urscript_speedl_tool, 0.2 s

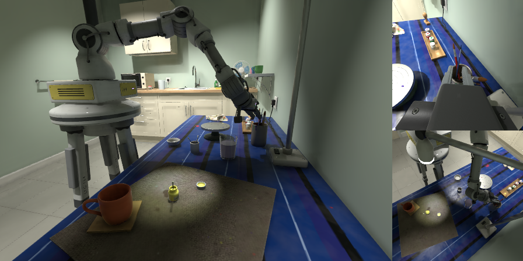R 263 167 763, 57 56 61, 73 0 -68, 22. Camera 302, -1 28 96, 100 2 0

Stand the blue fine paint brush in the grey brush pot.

speedl(in_tool([0.005, -0.008, -0.083, 0.00, 0.00, 0.00]), a=5)
rq_move(186)
